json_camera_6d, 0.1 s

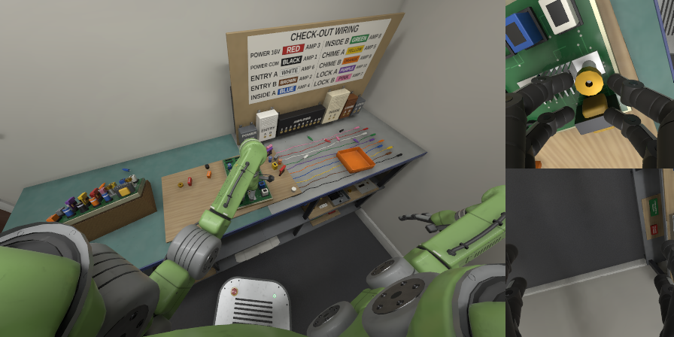R 565 234 560, 0 62 79, -12 -78 61, 126, tips 18 -74 147, 18 74 147, -18 74 147, -18 -74 147. L -21 103 725, -8 61 79, -11 78 -61, 30, tips 19 23 147, 18 -23 147, -18 -23 146, -18 23 146. Base. Camera 711, 0 -62 -79
{"right": {"position": [0.565, 0.234, 0.560], "rotation": [-0.993, 0.092, -0.073, -0.117, -0.782, 0.612], "gripper": 0.126, "thumb": [0.018, -0.074, 0.147], "index": [0.018, 0.074, 0.147], "middle": [-0.018, 0.074, 0.147], "ring": [-0.018, -0.074, 0.147]}, "left": {"position": [-0.021, 0.103, 0.725], "rotation": [0.990, 0.138, -0.003, -0.111, 0.782, -0.614], "gripper": 0.030, "thumb": [0.019, 0.023, 0.147], "index": [0.018, -0.023, 0.147], "middle": [-0.018, -0.023, 0.146], "ring": [-0.018, 0.023, 0.146]}, "base": [0.000, 0.000, 0.000]}

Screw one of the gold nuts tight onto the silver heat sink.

{"right": {"position": [0.565, 0.233, 0.560], "rotation": [-0.993, 0.092, -0.073, -0.118, -0.782, 0.612], "gripper": 0.126, "thumb": [0.018, -0.074, 0.147], "index": [0.018, 0.074, 0.147], "middle": [-0.018, 0.074, 0.147], "ring": [-0.018, -0.074, 0.147]}, "left": {"position": [-0.019, 0.110, 0.719], "rotation": [0.923, -0.243, 0.298, 0.377, 0.728, -0.573], "gripper": 0.030, "thumb": [0.019, 0.023, 0.147], "index": [0.018, -0.023, 0.147], "middle": [-0.018, -0.023, 0.146], "ring": [-0.018, 0.022, 0.146]}, "base": [0.000, 0.000, 0.000]}
